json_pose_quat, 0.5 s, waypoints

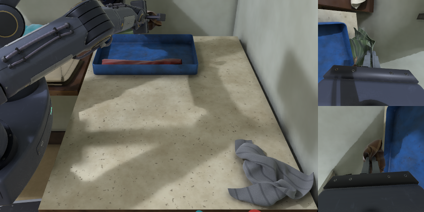R 486 488 149, 29 88 -37, 4 -39 -92, 6. L 383 586 149, 20 77 -61, 12 60 79, 4. Base. Camera 398 -712 611, 9 80 -59, 99 -11 0
{"right": {"position": [0.486, 0.488, 0.149], "rotation": [0.547, -0.824, 0.067, -0.134], "gripper": 0.006}, "left": {"position": [0.383, 0.586, 0.149], "rotation": [0.061, 0.099, 0.893, 0.436], "gripper": 0.004}, "base": [0.000, 0.000, 0.000]}

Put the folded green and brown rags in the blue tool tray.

{"right": {"position": [0.509, 0.421, 0.104], "rotation": [0.401, -0.909, 0.052, -0.099], "gripper": 0.005}, "left": {"position": [0.367, 0.475, 0.098], "rotation": [0.069, 0.119, 0.919, 0.371]}}
